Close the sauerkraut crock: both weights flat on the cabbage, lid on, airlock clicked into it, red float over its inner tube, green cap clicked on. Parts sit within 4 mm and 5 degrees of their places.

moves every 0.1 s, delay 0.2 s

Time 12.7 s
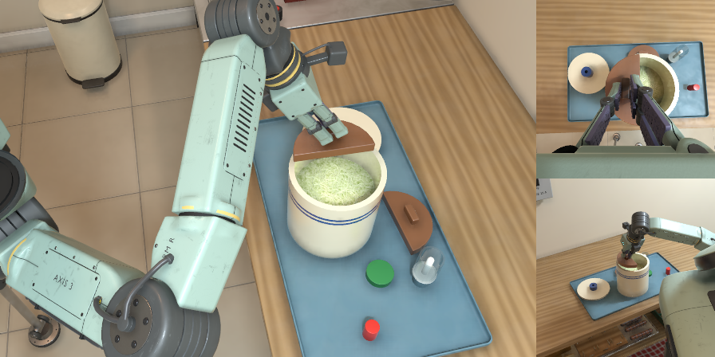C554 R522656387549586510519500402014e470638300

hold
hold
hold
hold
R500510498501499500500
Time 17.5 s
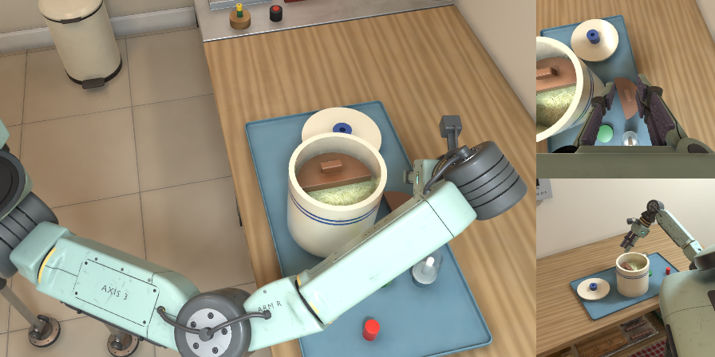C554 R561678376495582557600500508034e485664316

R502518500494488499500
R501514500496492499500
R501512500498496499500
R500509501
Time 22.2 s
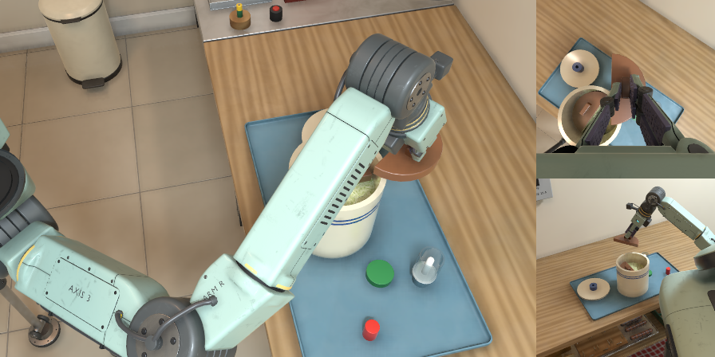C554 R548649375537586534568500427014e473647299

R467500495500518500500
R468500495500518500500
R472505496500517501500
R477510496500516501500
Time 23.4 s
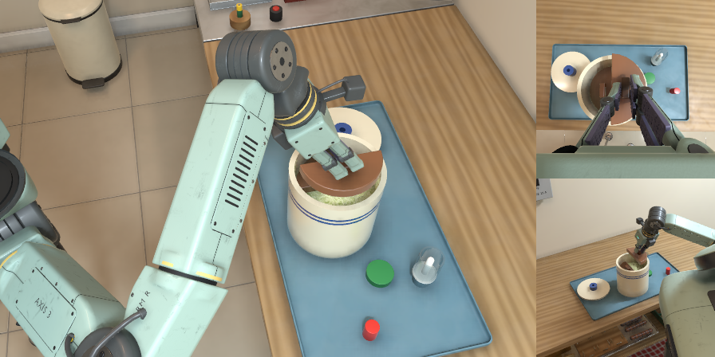C554 R526656372549586511522500402014e463641290

hold
R499510501
R499522501
R499530500500501500500
R499530500
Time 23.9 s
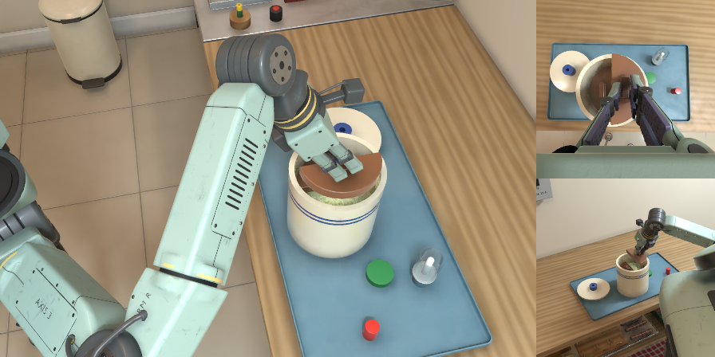C554 R526662372549586511522500402014e463644289

R499526500
R500521500
R500512500
R499506500
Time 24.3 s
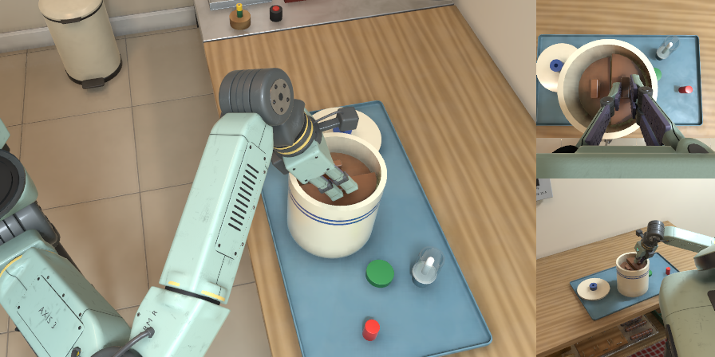C554 R526672372549586511521500402014e463649287

R499502500
hold
hold
R500500500500500500510
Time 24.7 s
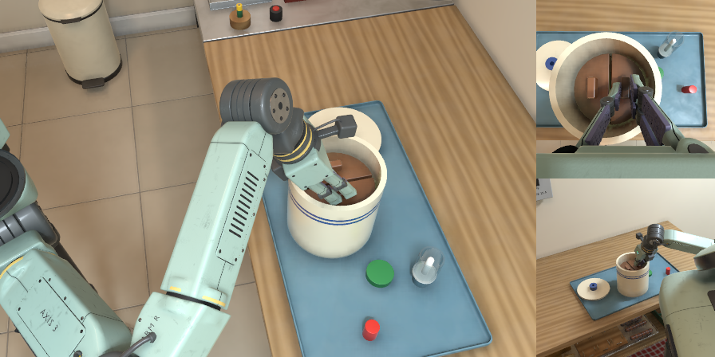C554 R525674372549586511521500402014e462650286

R500500500500500500509
hold
hold
hold
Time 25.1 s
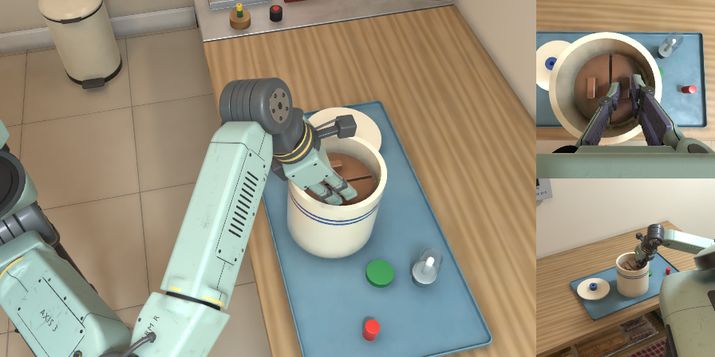C554 R525674372549586511521500402023e462650286

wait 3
R500488500
R500476500500500500512
R500469502
R501469506500499499524
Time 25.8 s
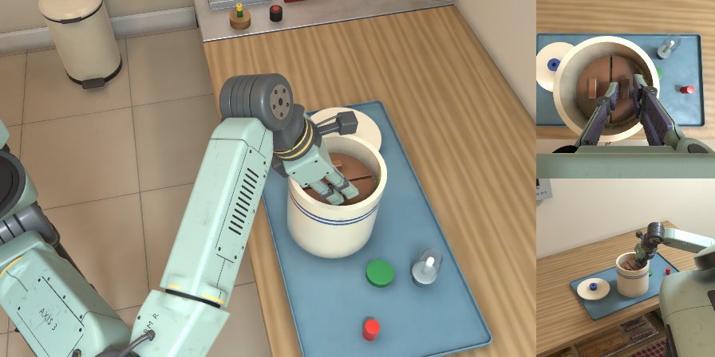C554 R525669372549586511521500402023e462647287

R502477518501499497500e509488514
R502488531501499496525e515491520
R503497543501498495500e519491526
R504499550501498495509e521490531
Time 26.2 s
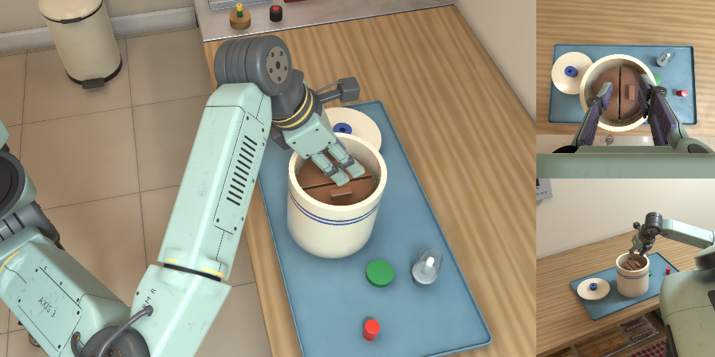C554 R526659379552585512522500403051e466642293

R503500551501498495500
R503502551501498494500
R504508550502497494500
R503517548502497494500
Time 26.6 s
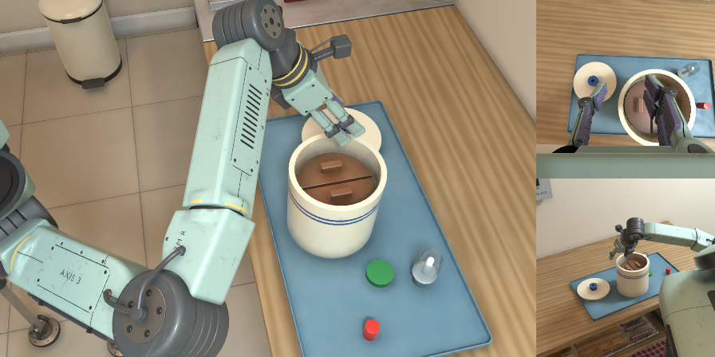C554 R528660404559579515526499403060e475637308

R503529540502498494500
R502539532502498494500
R502544523502497495500
R502544519502497496500
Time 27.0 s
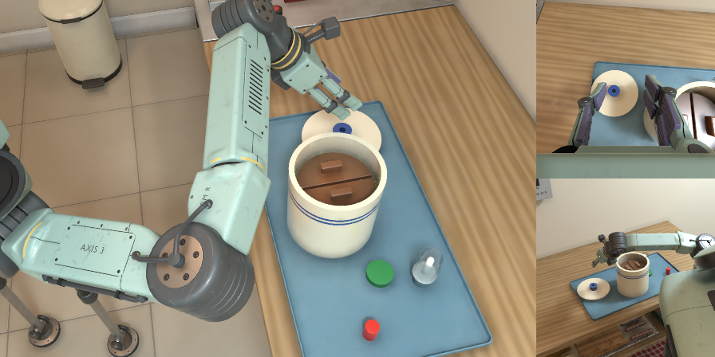C554 R529671419564575518528499404060e481639319

R502536512502498497500
R502526506502499497500
R502516501
R501510500
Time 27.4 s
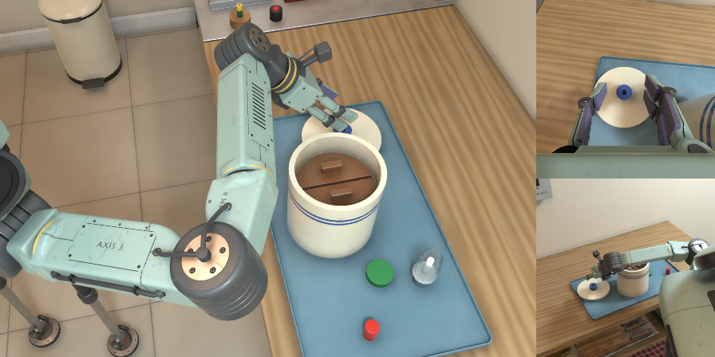C554 R530686425567571522531500405060e485646321

hold
hold
R500500500
hold
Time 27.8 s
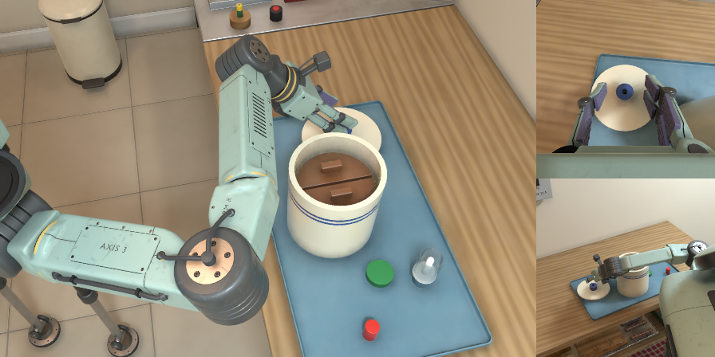C554 R530689425568570522531500405060e485648321

hold
R503513501
R505524502
R505526503
R504522502
R502514501
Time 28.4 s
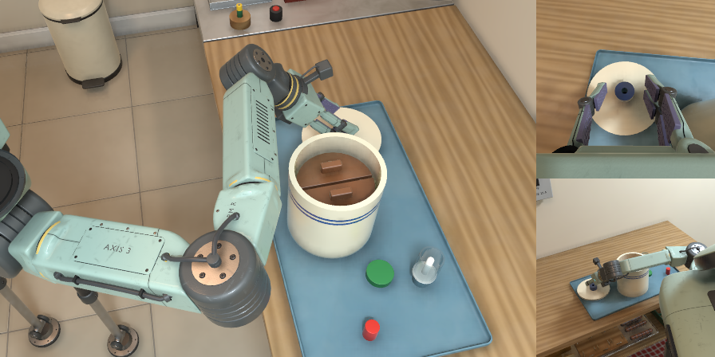C554 R532698426568570522531500405060e486652322

R500507500
R500503500
R500501500
hold
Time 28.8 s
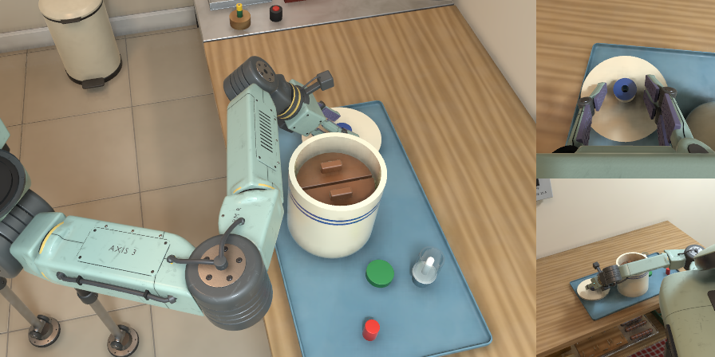C554 R533701426568570522531500405060e487654322

R500500500500500501464
hold
hold
hold
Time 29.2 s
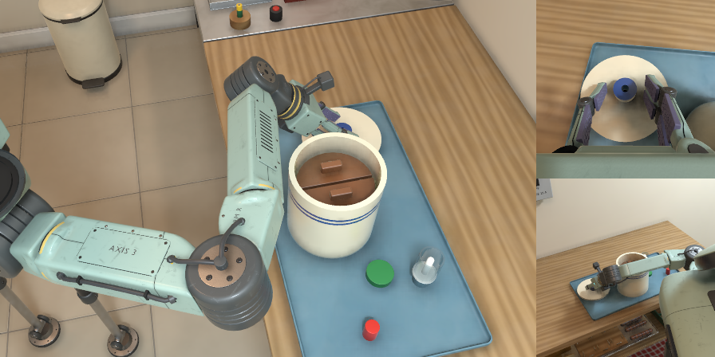C554 R533701426567571522531500405052e487654322

hold
hold
hold
hold
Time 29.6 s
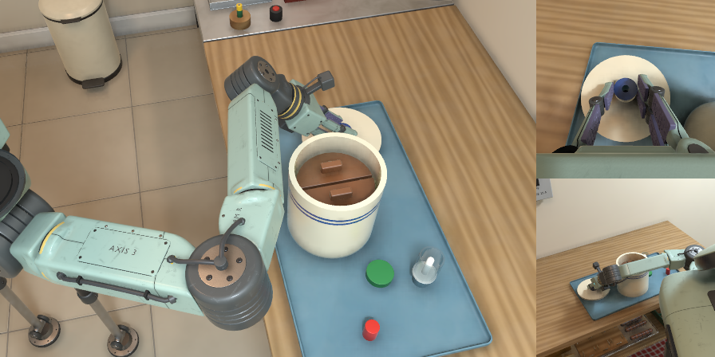C554 R533701426567571522531500405038e487654322

hold
hold
R500486500
R500470500
R500453500
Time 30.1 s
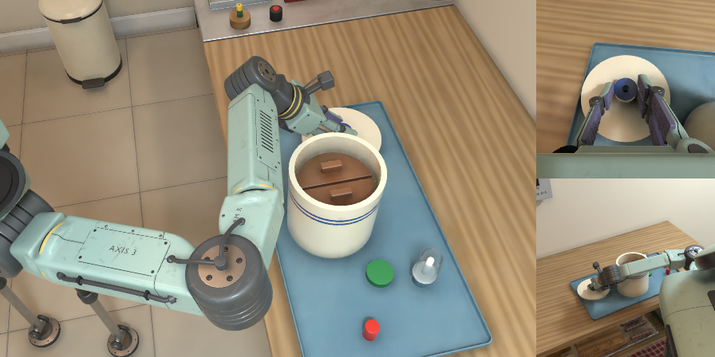C554 R533701426567571522531500405038e486653322

R499445500
R499443500
R500443499
R498447491
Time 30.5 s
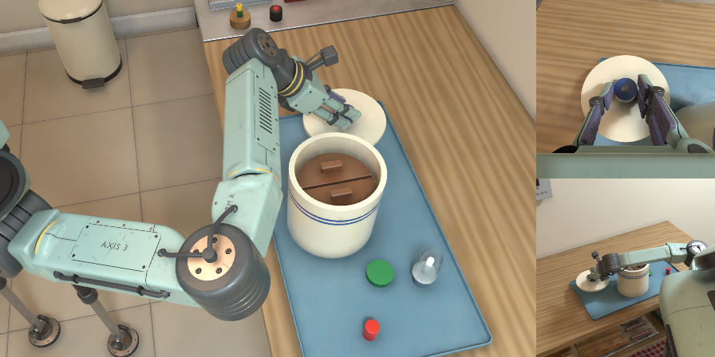C554 R533681426566571522531500405038e484643323

R496452480
R494466464500500499500
R492483453
R491493446
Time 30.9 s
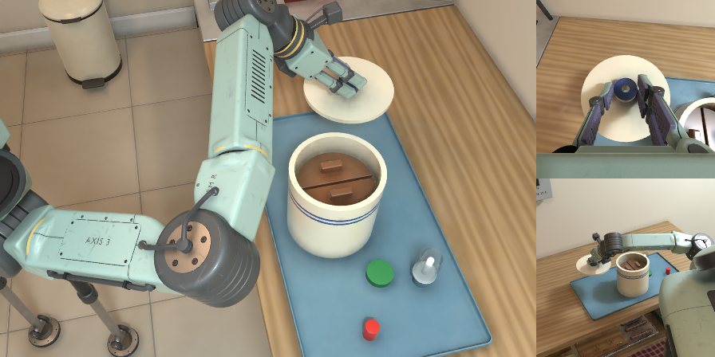C554 R531658417567571522531500405038e479636317

R490497445
R490500446e475518455
R491501447
R493500458
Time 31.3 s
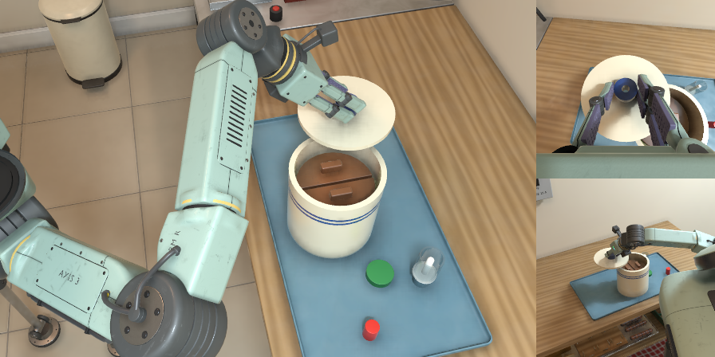C554 R527656394567571522531500405038e468641296

R494500469
R496500481
R498500489
R499499495
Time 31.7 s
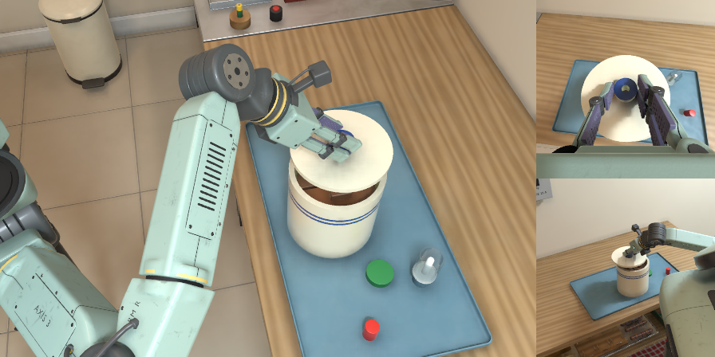C554 R524656380567571522531500405038e460646285

hold
hold
hold
hold
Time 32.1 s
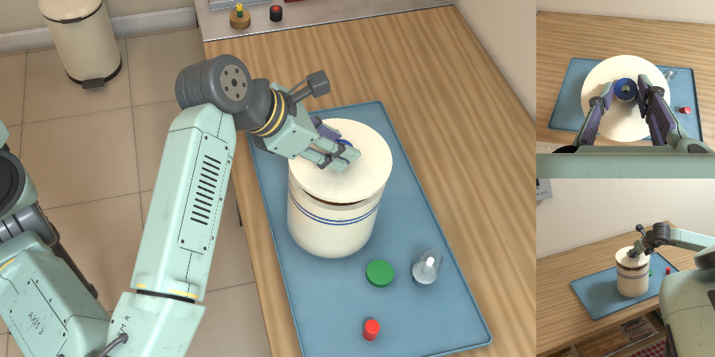C554 R524657378567571522531500405038e459646284

R500505500
R499511500
R499513500
R499511500
R499507500
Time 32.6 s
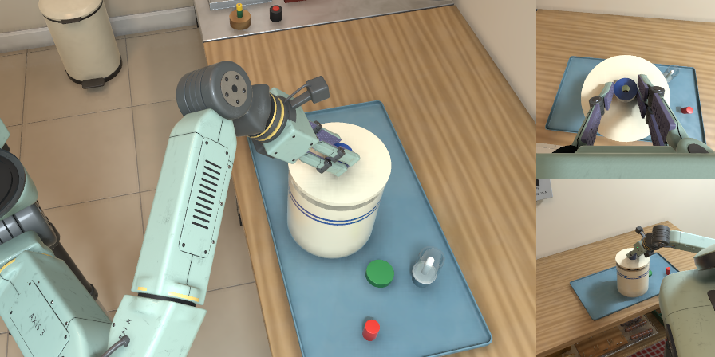C554 R524661378567571522531500405038e459648284

R500503500
R500501500
hold
hold
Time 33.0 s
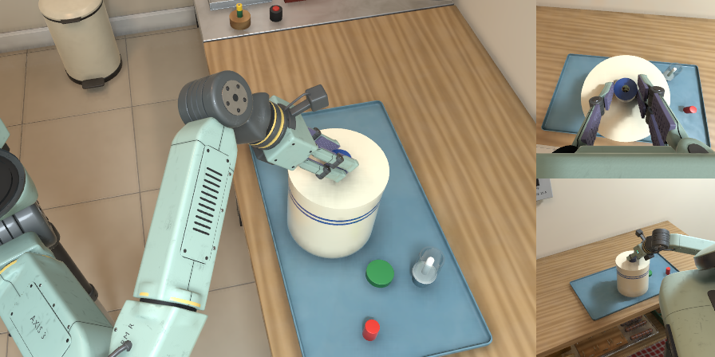C554 R524663378567571522531500405038e459650283

R500501500500500500513
hold
hold
hold
hold
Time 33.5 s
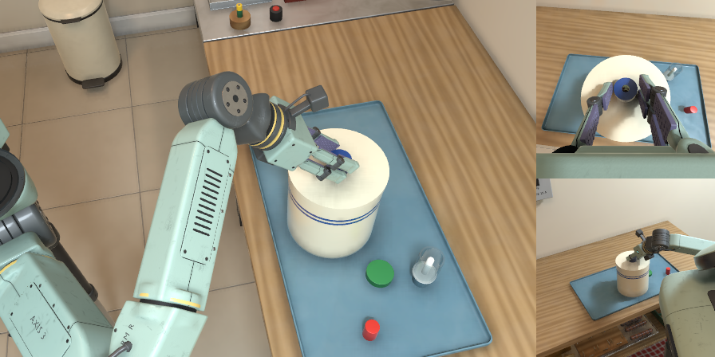C554 R524663378567571522531500405050e459650283

hold
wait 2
R500487500500500500512
R502475498
R509475492
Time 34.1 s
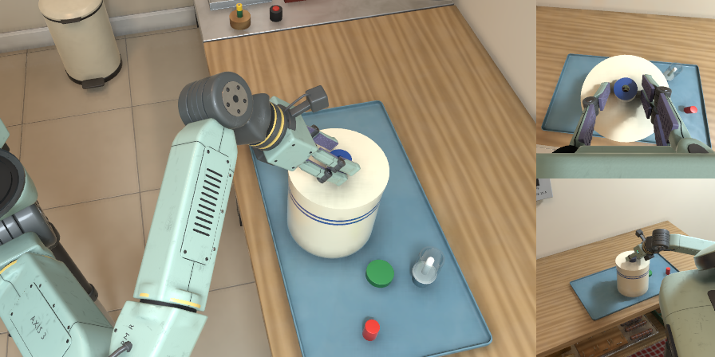C554 R524659378567571522531500405052e459649283

R518484484
R530492474
R537500468
R540509466
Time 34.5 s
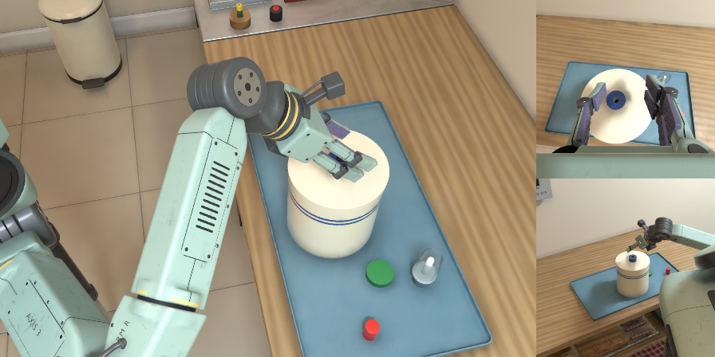C554 R532653372567571522531500405063e458648283

R539518466500500499500
R535527470e498527493
R531535473e499531494
R528541477
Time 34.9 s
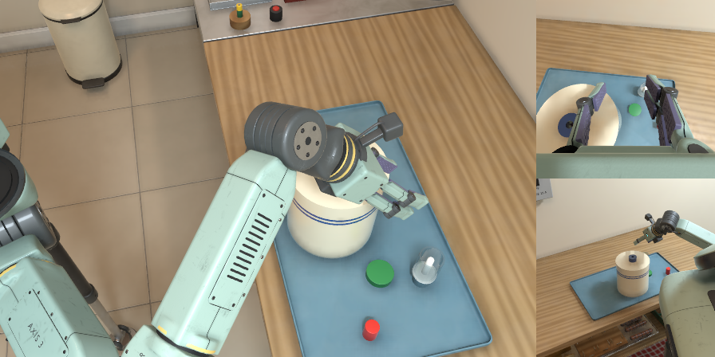C554 R550662356567571522531500405063e457656280

R524541481
R516535488
R510527494
R505519498
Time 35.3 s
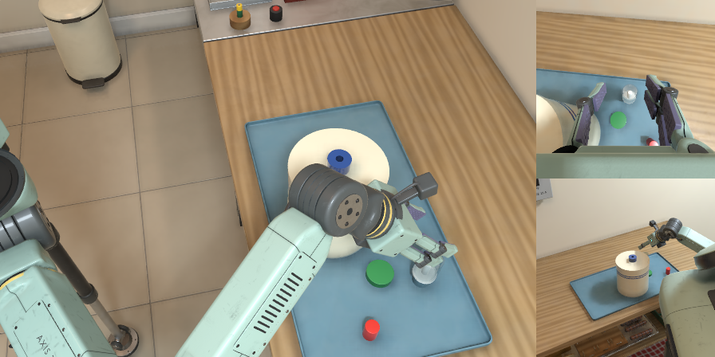C554 R558677349567571522531500405063e456668278

R502511500
hold
R500501500
R500500500
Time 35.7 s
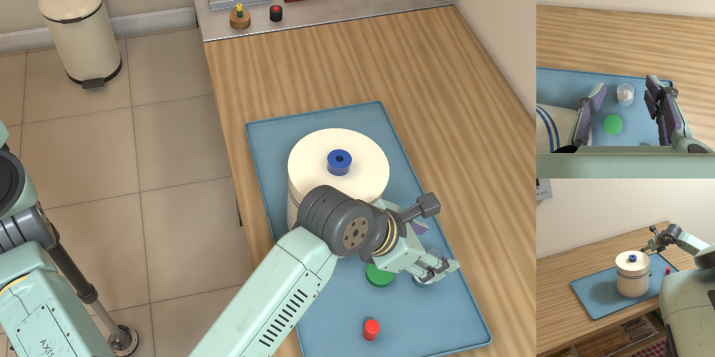C554 R560683349567571522531500405063e456671278

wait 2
R501508501
R503516501
R504523500
R504525500
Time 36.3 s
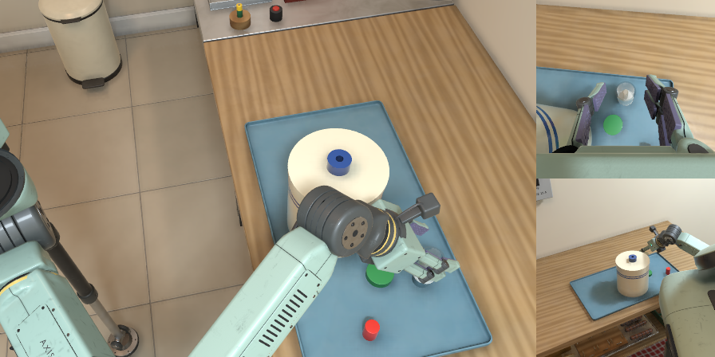C554 R560685349567571522531500405063e456673278

R504521501
R503515501
R501509500
R500506500
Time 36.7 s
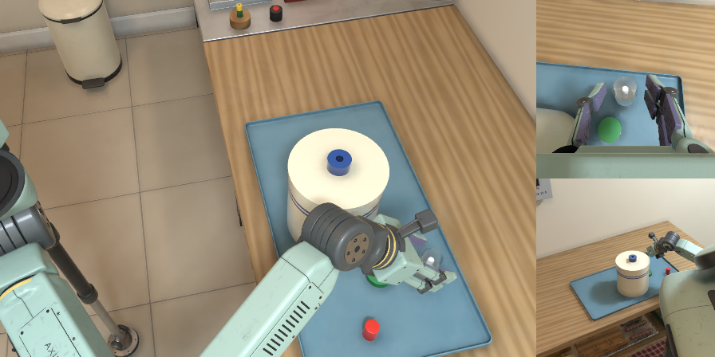C554 R562694349567571522531500405063e456678279

R500503500
hold
hold
R500500500500500500464
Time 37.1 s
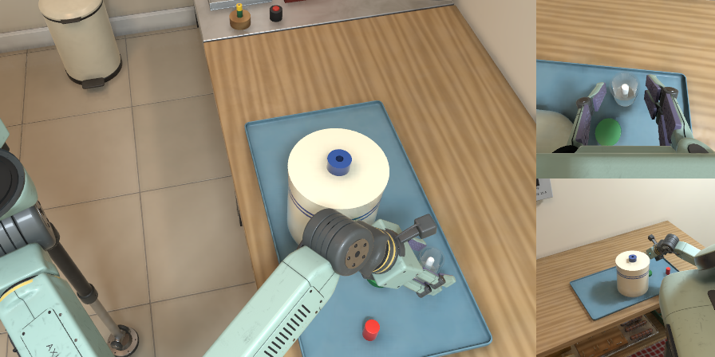C554 R562697349567571522531500405063e456679279

hold
hold
hold
hold
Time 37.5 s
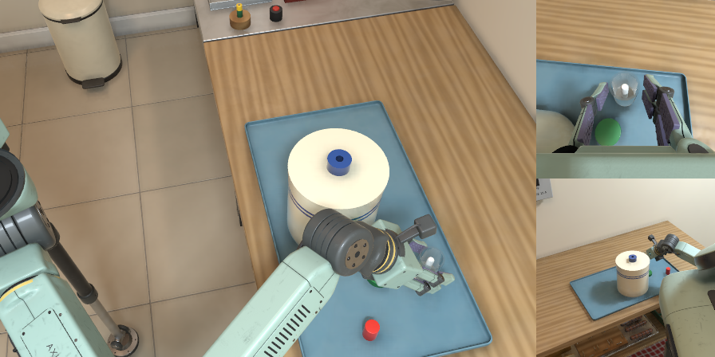C554 R562697349567571522531500405043e456679279

hold
hold
hold
hold
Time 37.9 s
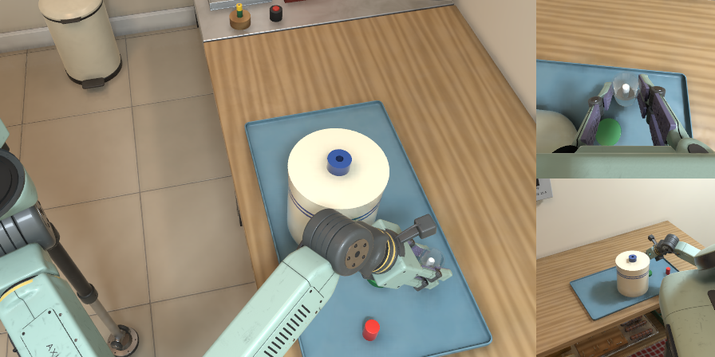C554 R562697349567571522531500405039e456679279

hold
R500488500
R500475501
R497464502
R494457505
